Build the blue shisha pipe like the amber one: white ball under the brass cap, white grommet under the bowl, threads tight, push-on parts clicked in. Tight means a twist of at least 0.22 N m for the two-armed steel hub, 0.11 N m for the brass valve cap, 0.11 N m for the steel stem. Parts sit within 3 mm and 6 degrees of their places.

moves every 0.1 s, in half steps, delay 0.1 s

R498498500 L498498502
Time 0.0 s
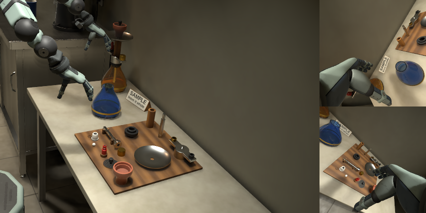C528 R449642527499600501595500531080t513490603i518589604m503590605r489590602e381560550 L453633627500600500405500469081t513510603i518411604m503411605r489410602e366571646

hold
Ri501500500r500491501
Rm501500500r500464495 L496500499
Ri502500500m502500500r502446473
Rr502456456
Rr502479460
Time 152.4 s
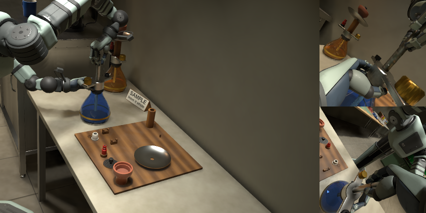C528 R458639601500600500427499431009t511524604i520544605m505548605r492536547e448563570 L458666603592499461461501408050t514494604i518431605m504431605r490433602e350634608

R494498499500500500500t500502500i500499500m501499500
Rt500499500i501500500m501500500
Ri500501500m500501500e502496496
R496500499502496498500t500500499
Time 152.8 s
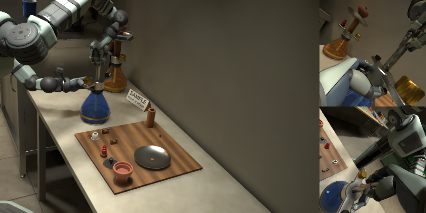C528 R458639601500600499427499432012t511522604i520545605m506550606r492536547e448563570 L458666603592499461461501408050t514494604i518431605m504431605r490433602e350634608

Rt500499500i499501500m500501500
R498498500500492500500t500497500i500504500m500504500
R498498500500476500500t500493500i500512499m500509499r500499503
R498500500500462500500t501490500i500520498m500512499r500499504
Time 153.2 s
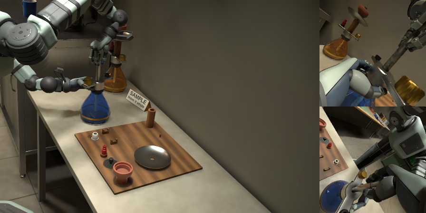C528 R457639601500600500430500428017t512520604i520548605m506552606r492536547e448562569 L458666603592499461461501408050t514494604i518431605m504431605r490433602e350634608

R498500498500452500500t501490501i500518500m500513500r500499504
R498498498500446500500t501492500m500510500r500499505
R498498498500438498500t500497500r500499504
R498498498500432498500r500499504
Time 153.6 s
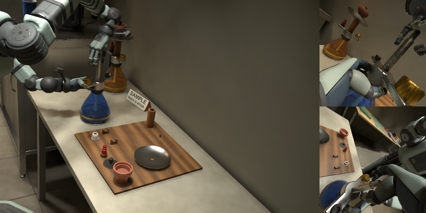C528 R457639601500600500462500408044t512509604i520567605m506566605r492535552e438559573 L458666603592499461461501408050t514494604i518431605m504431605r490433602e350634608

R500498498500424500500t500502500
R500500498500420500500
R498500498500418500500
R498498498500414498500
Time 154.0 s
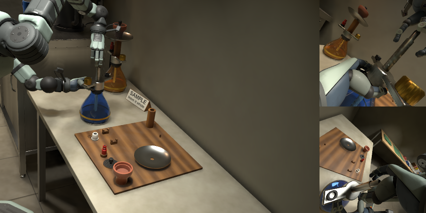C528 R457639601500600500518500402044t513511604i520568605m506568605r492534555e425555573 L458666603592499461461501408050t514494604i518431605m504431605r490433602e350634608

R500498498500410498500
R500500498500408500500e477464471
R500500498500404500500e503460464
R502498498502404500500e519458458
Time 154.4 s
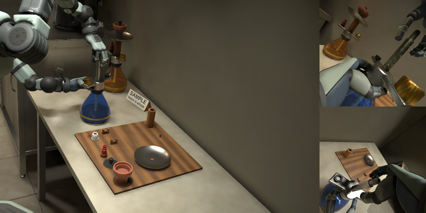C528 R457639601500600500577500436044t513511604i520568605m506568605r492534555e415547568 L458666603592499461461501408050t514493604i518431605m504431605r490433602e350634608

R502498498504402499500e520458454
R502500498510402497500
R500500498520404499500
R502500496528408504500
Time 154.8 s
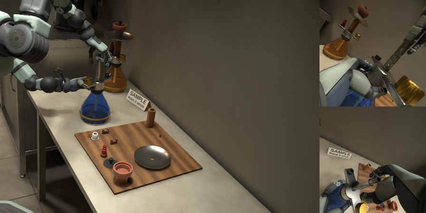C528 R457639601499600505600501504044t513511604i520568605m506568605r492534555e419537558 L458666603592499461461501408050t514493604i518431605m504431605r490433602e350634608

R502502496531416512500
R504504497532424516500
R506504497531430522500e655526393
R506504497529434526500e631544404 Lt501463491m500511498
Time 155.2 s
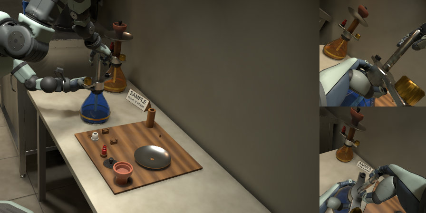C528 R457639601480595523579502561044t513511604i520568605m506568605r492534555e442533540 L458666603592499461461501408050t514493604i518431605m504431605r490433602e350634608

R506502499530432532500e619568416
R505500505529428540500
R507504505526428550500
R508506503521432555500
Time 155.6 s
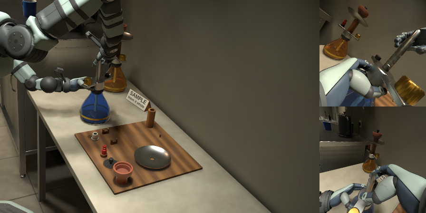C528 R457639601443579522539501592044t513511604i520568605m506568605r492534555e468546522 L458666603592499461461501408050t514493604i518431605m504431605r490433602e350634608

R506506503513440554500t500503500i500497500m500498500
R504504502506452547500t500505500i500495500m500495500
R502504500500462544500
R500504500499470542500t500504500i500495500m500495500
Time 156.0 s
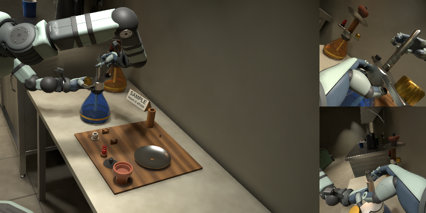C528 R458639601413550498498500600038t513514604i520564605m506565605r492534555e483571523 L458666603592499461461501408050t514494604i518431605m504431605r490433602e349634608

R500506500497480542500t500501500i500500501m499500500
R498506500495488542500t501512498i499494499m500495499r500500499
R498506500495496540500t500501500i500498500m500498500r500500501
R496504499495500538500t500506499i500495499m500497499r499500500
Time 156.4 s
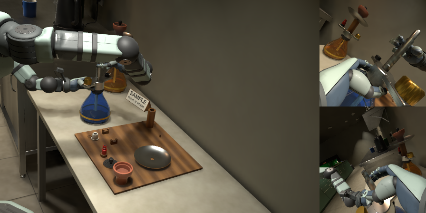C528 R458639601403521485484500599027t513521604i519560605m505561605r492534555e487594527 L458666603592499461461501408050t514494604i518431605m504431605r490433602e350634608

R496504498494500531500t499497501i500501501m500500501r500500501
R498502498495500524500
R496500499498500512500
hold
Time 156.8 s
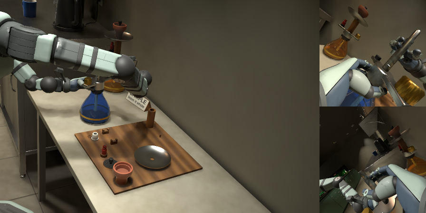C528 R459639601401500484484500599028t513519604i520560606m505560605r492534556e486610526 L458666603592499461461501408050t514494604i518431605m504431605r490433602e350634608

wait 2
R498498500
Rt500502500i500497500m500498500
R498498502t500505500i500494500m500495500
R499496506t500506500i500493500m500495500
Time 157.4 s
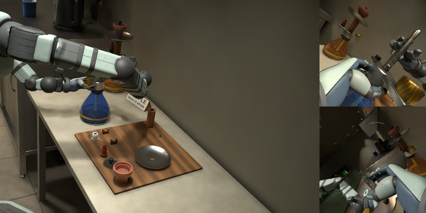C528 R458639601401500484484500599028t512519605i519560606m505560605r492534556e485611526 L458666603592499461461501408050t514494604i518431605m504431605r490433602e350634608

R499496506t500505500i500493500m500494500
R499496506t500505500i500493500m500494500
R499498504t500505500i500498499m500494500
Rt500500499m500494500
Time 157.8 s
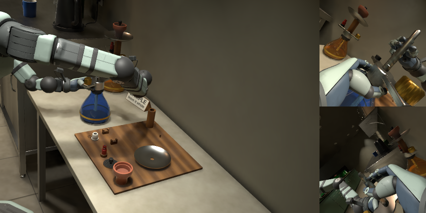C528 R459639602401500484484500599015t513525605i520552606m505553606r492534556e485612527 L458666603592499461461501408050t514494604i518431605m504431605r490433602e350634608

R498498500t501513496i499491497m500494497r500500499
Rt503528488i498483494m499488493r500500497
Rt506540478i496478491m499482489
R500498500500502500500t506540477
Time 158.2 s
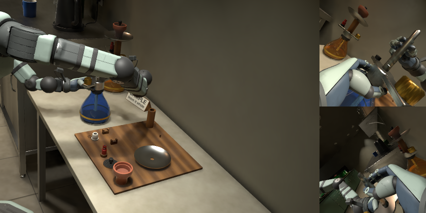C528 R459639603401500484484500599012t513525604i520550605m505550605r492534555e485612527 L458666603592499461461501408050t514493604i518431605m504431605r490433602e350634608

R500498498500510500500i495479490r500500498
R501498496500522500500m501483490r500500498
R501496494502538500500r500500498
R501498494500552500500
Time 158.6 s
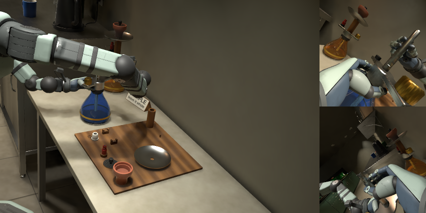C528 R459639602400500492492500600010t512527604i519549606m503550605r492534552e486609524 L459666603592499461461501408050t514493604i518431605m504431605r490433602e350634608

R499500492500560500500t506538478r500500498 Lt500463491i499520497r500506499
R497500492500560498500
R499500492500560498500
R499500492500560500500t506536479m499482489r500501498
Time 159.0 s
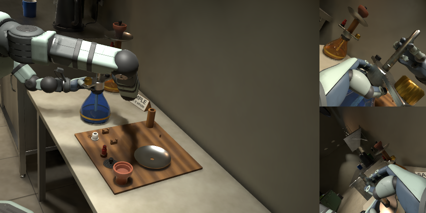C528 R458639602405499531531500595008t512529604i518549606m505550605r492534550e488600509 L459666603592499461461501408050t514493604i518430605m504430605r490433602e350634608

R501500492498550500500
R501500494498538500500
R504500497500524498500t505532481i497480490r500501499
hold
